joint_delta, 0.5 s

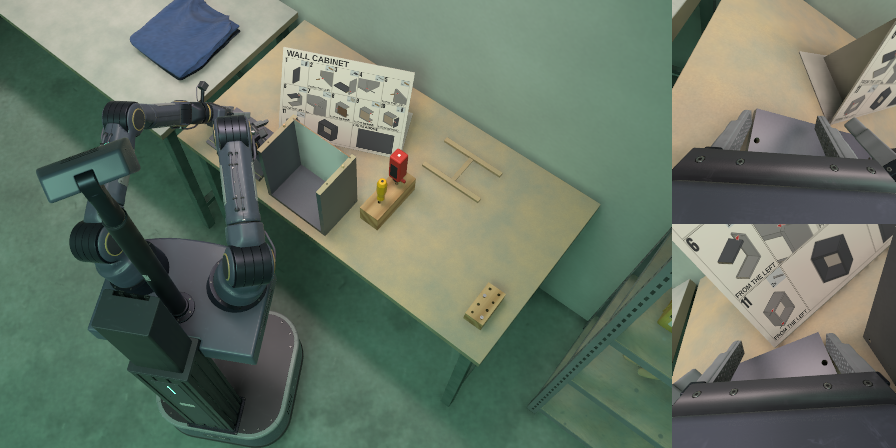R joints -24 76 -11 87 -115 50 -9, 635 -110 58, 74 -39 -54, -61 -74 -30, 105. L joints -4 75 -11 65 89 29 82, 710 35 58, 54 -60 -59, -44 -80 40, 81. Torso joints 571. Base. Camera -563 -603 1924, 44 12 -89, 18 -98 -4

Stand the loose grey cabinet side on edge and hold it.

R444398519589548519473499 L486374507634490506497499 B500500500
